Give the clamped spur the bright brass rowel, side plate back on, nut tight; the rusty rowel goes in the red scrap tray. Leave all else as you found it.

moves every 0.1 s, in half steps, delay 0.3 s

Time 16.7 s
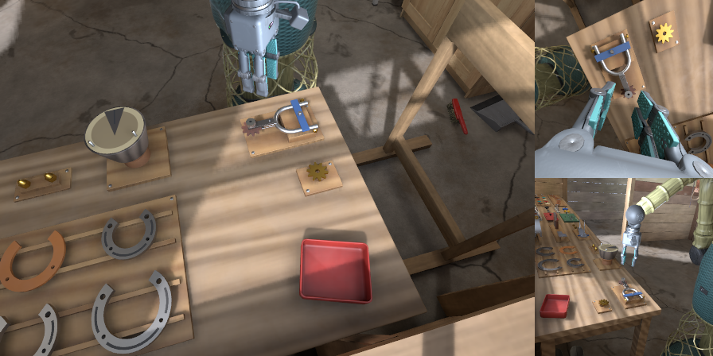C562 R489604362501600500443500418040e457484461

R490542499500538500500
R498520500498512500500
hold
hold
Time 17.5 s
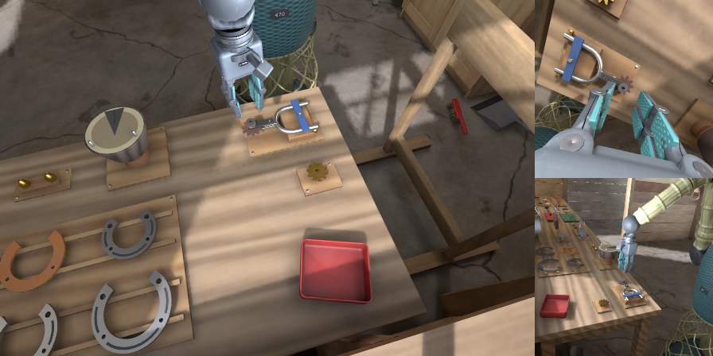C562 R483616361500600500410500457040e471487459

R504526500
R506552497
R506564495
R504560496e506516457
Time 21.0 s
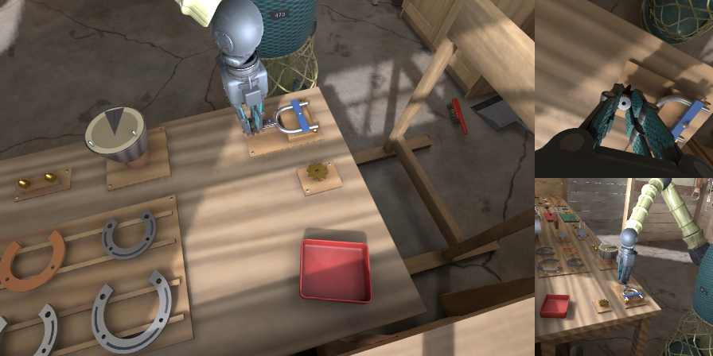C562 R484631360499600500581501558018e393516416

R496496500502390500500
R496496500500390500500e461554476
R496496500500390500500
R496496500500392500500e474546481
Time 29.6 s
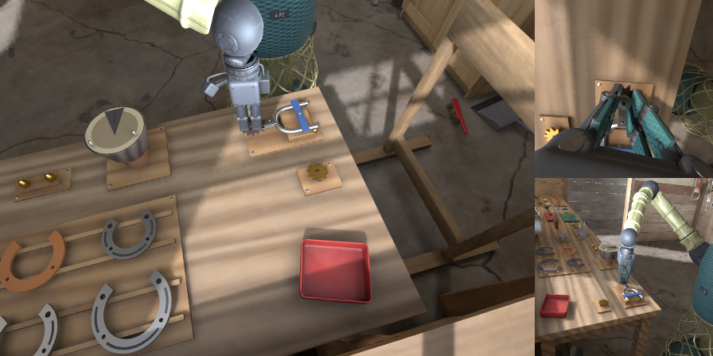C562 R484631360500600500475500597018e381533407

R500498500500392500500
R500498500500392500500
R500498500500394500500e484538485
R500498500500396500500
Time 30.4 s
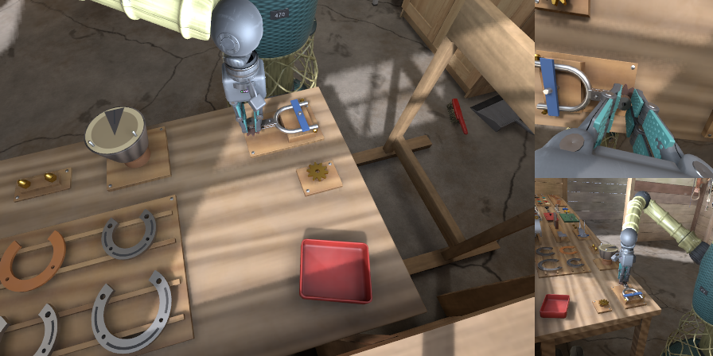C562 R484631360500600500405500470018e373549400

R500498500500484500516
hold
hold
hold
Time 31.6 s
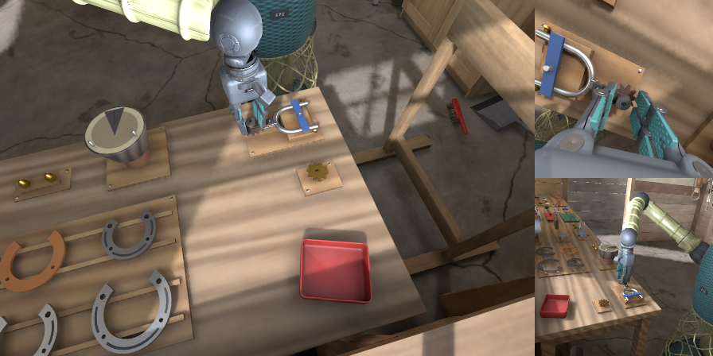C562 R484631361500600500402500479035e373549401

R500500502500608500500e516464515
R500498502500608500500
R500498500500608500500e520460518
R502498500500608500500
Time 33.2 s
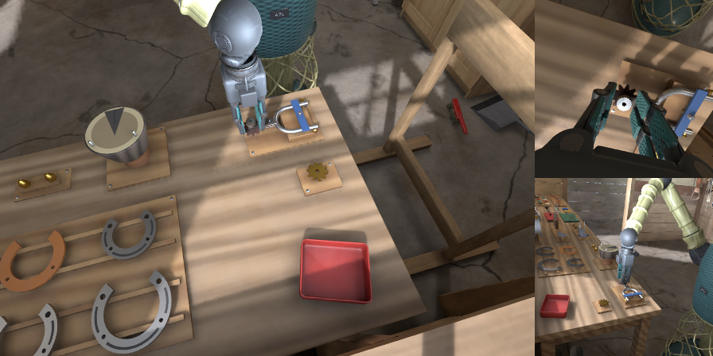C562 R484631361500600500600500502035e403508422

R500500500502612500500e591456541
R502498500500612500500e593462541
R502500500500612500500
R500498502500612500500e601472540
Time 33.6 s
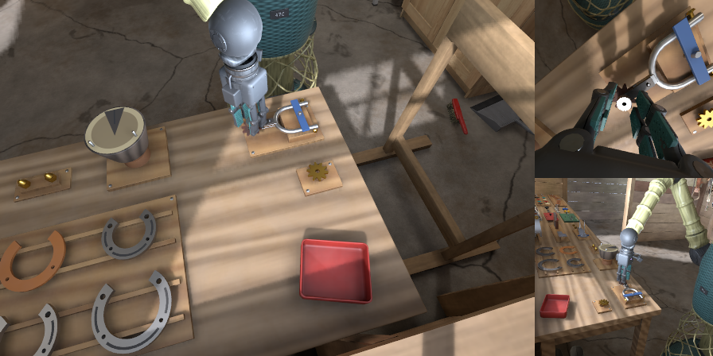C562 R484631360500600500566500425035e422497430

R500500502500614502500
R500500500500614502500e604484536
R502500500500612500500
R500500500500612500500
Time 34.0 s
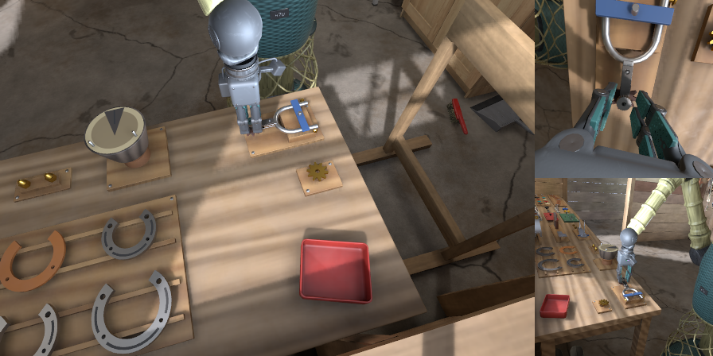C562 R484631361500600500486500401035e444491439

R500500500500598500500e591502529
R502498500500556500500
R498500500500516500465
hold
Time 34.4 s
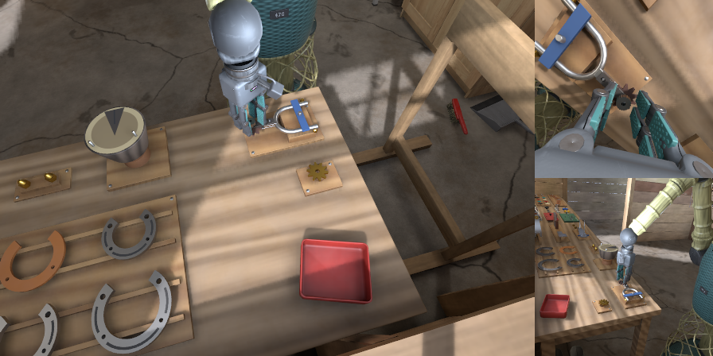C562 R484631360500600500418500442035e466490446

hold
hold
hold
hold
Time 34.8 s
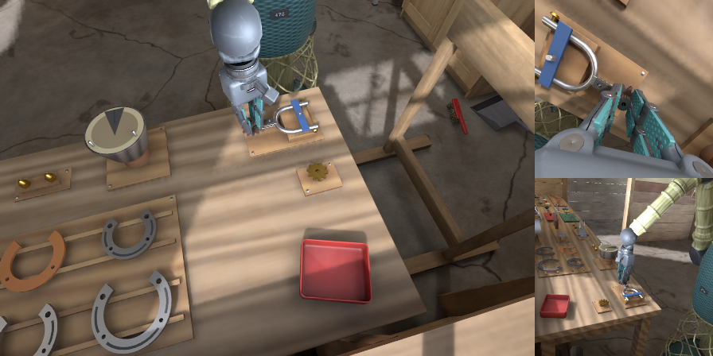C562 R484631360500600500414500449018e467490447

R500498500500452500500
R500498500500404500500e411496473
R500498500500388500500
R500498500500386498500e388508463
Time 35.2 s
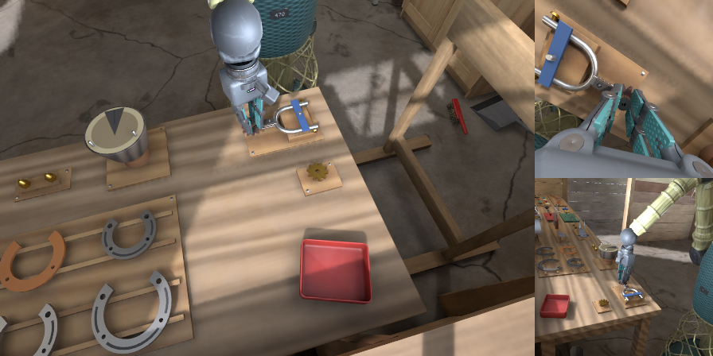C562 R484631360499600500422500437018e464490446

R500498500502386498500e381516460
R500498500502388498500e385522459
R500498500500388498500
R500498500502386498500e391534455
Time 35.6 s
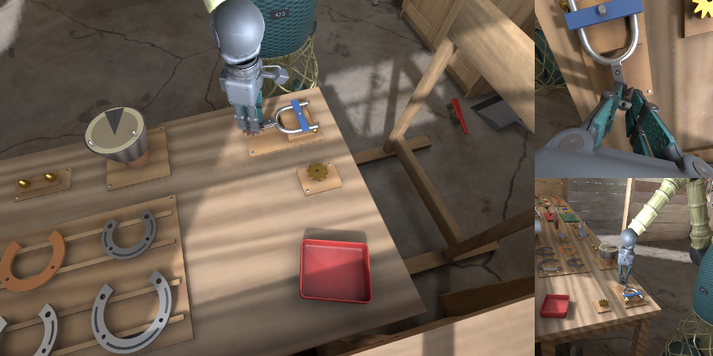C562 R484631360499600500497500400018e442491438

R500498500502386500500e391542453
R500498500500386498500
R500498500500388498500e405552457
R500498500500388500500
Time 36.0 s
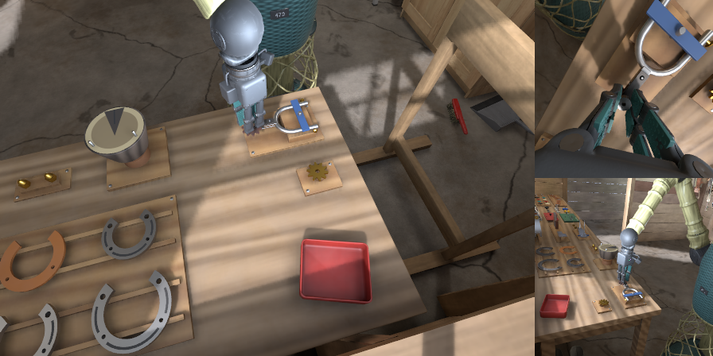C562 R484631360499600500574500433018e419498429

R500498500502388500500e419560458
R500498500500388500500
R500498500500388500500e432562463
R500498500500386500500
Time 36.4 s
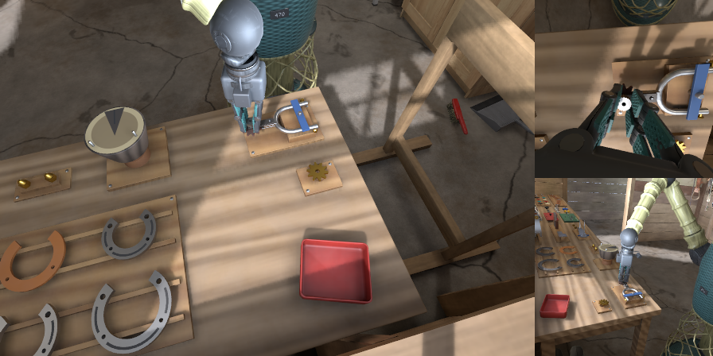C562 R484631360500600500599500513018e401510420

R500498500502386500500
R500498500500386500500e453558469
R500498500500388500500
R500498500502390500500e463552476
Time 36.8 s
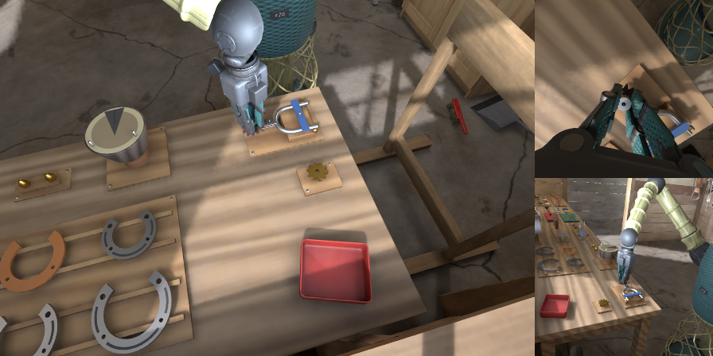C562 R484631360500600500555500583018e389522413

R500498500500392500500
R500498500500392500500e472546479
R500498500500392500500
R500498500500392500500e478542482
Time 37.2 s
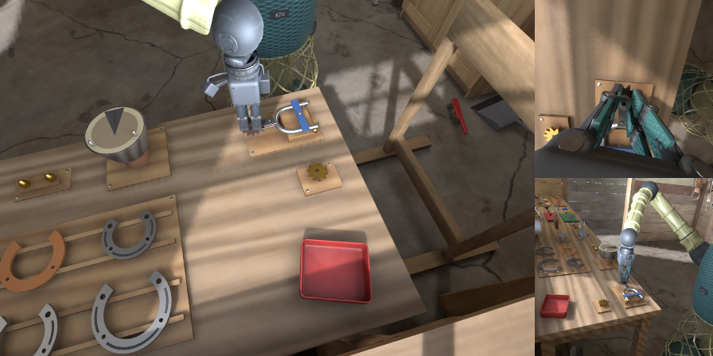C562 R484631360500600500475500597018e380534407

R500498500500394500500
R500498500500396500500e484536485
R500498500500396500500
R500498500500396500500e488534485
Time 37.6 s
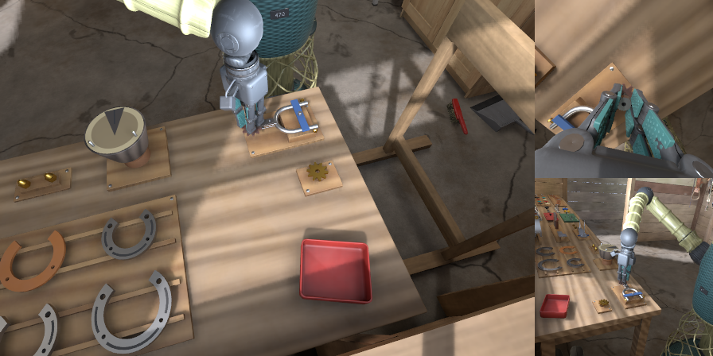C562 R484631361500600500412500548018e376543403

R500498500500396500500
R500498500500396500500e489530489
R500498500500406500500
R500498500500444500500
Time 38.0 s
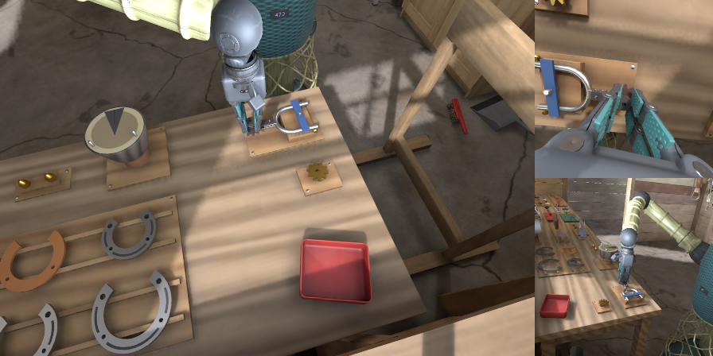C562 R484631361500600500404500472018e373550400

R500498500500482500516
hold
hold
hold
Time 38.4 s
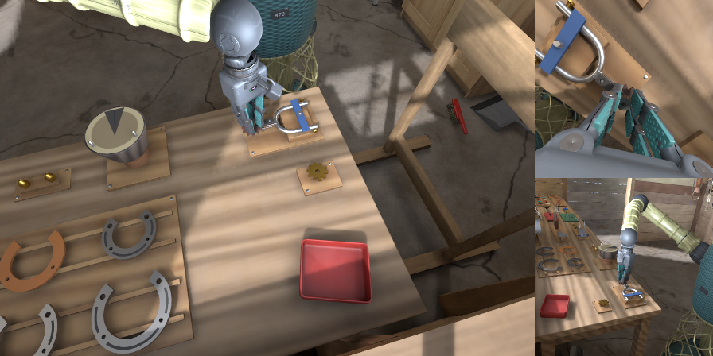C562 R484631360500600500426500433019e372554399

hold
hold
hold
hold
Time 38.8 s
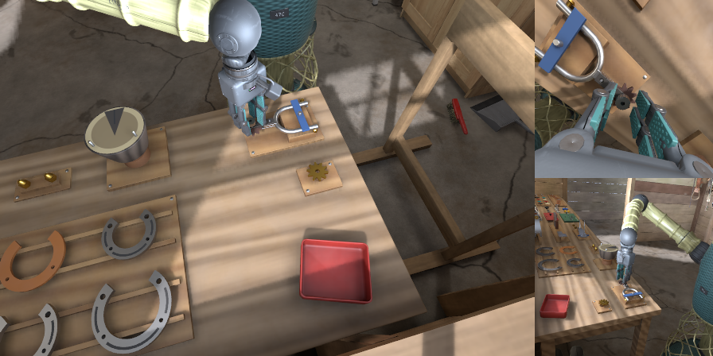C562 R484631360500600500425500433034e372554399

hold
R502500502
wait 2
R502498500500508500500
R502498500500544500500e502490504
R500498502500582502500
R500500502500600502500e509472511
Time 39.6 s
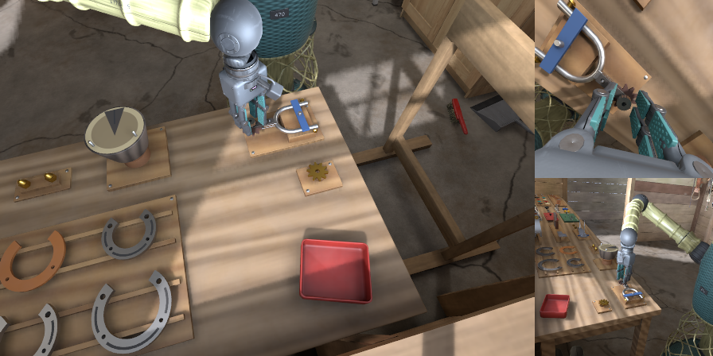C562 R484631361500600500425501434034e372553399

R502500500498602500500
R500500500500602500500e511470513
R500498502500602500500
R500498500500604500500e513466513
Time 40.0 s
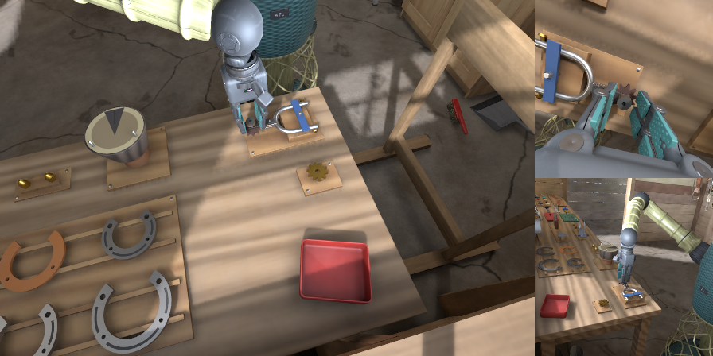C562 R485631361500600500401500489034e374547401

R502498500500606500500
R502500500500608500500e520462516
R500500500500610500500
R500498502500608500500e524458520
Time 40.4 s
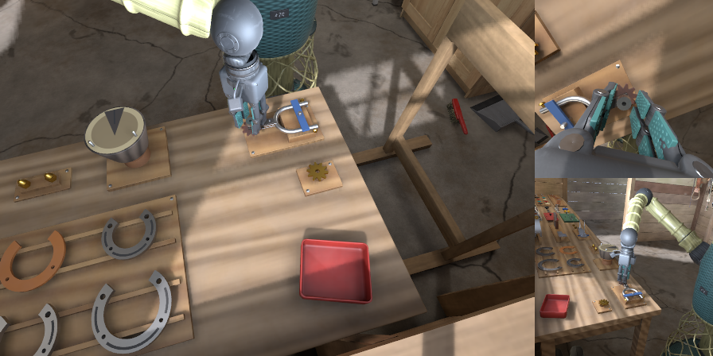C562 R484631361500600500422500562034e377540404

R500498502500608500500
R502500500500608500500e530452523
R502498500500612502500
R500498500500612502500e541448528
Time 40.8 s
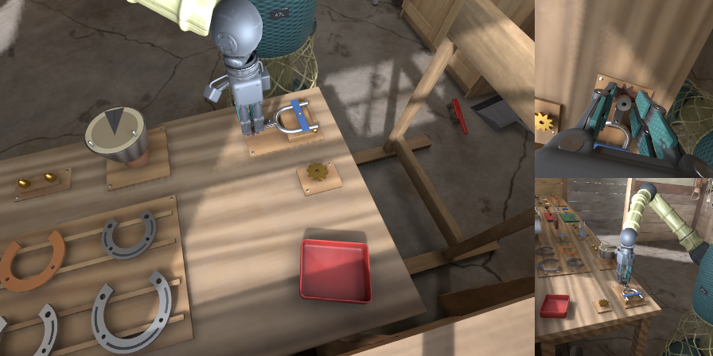C562 R484631361500600500493500600034e382530409

R500498502500612500500
R500500500500614500500e549444531
R502500500500614500500
R502500500500612500500e564442536
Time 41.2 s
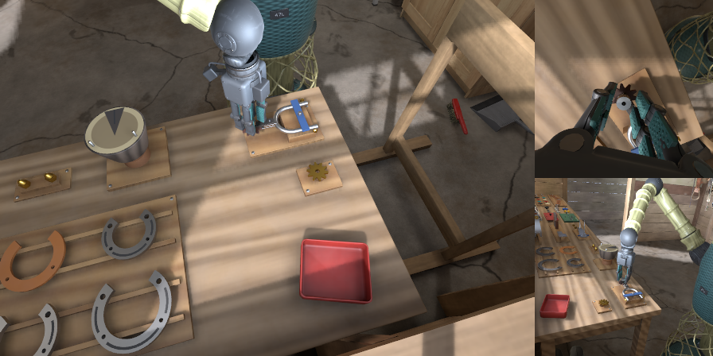C562 R485631361500600500570500572034e391519415

R500498502500614500500
R500498502500614500500e576446540
R502498502500612502500
R500500500500612500500e589454541
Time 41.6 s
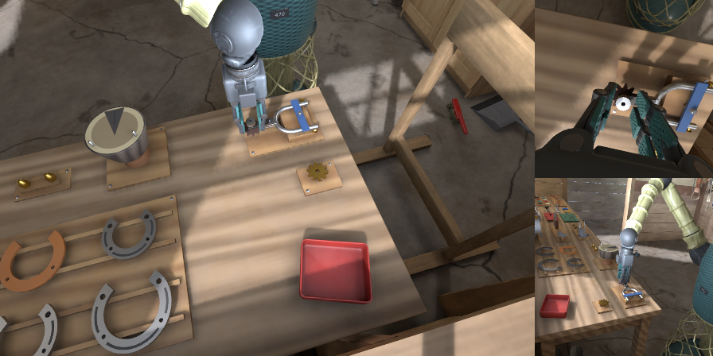C562 R484631360500600500600500494034e406506423

R500500500500614500500
R500500500500614500500e595466541
R502500500500614500500
R500500500500612500500e600476538
